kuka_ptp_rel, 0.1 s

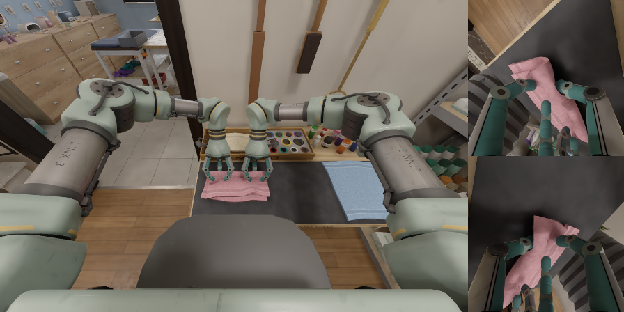R joints 92 18 -110 81 -93 103 24, 443 -85 35, -47 0 -88, -88 0 47, 37, tips 0 -26 147, 23 13 146, -23 13 147. L joints 96 13 -118 79 -83 96 26, 444 56 36, -46 -1 -89, 89 0 -46, 36, tips 0 26 147, 23 -13 147, -23 -13 147. Torso joints 267. Base. Head 0 49. Camera 105 0 540, 66 0 -75, 0 -100 0

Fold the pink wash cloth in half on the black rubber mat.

R: PTP_REL {A1 0.12, A2 -0.40, A3 -0.20, A4 -1.23, A5 0.11, A6 0.45, A7 -1.05}
R: GRIP(36.0)
L: PTP_REL {A1 0.01, A2 -0.33, A3 -0.11, A4 -1.00, A5 0.08, A6 0.48, A7 -0.83}
L: GRIP(35.9)
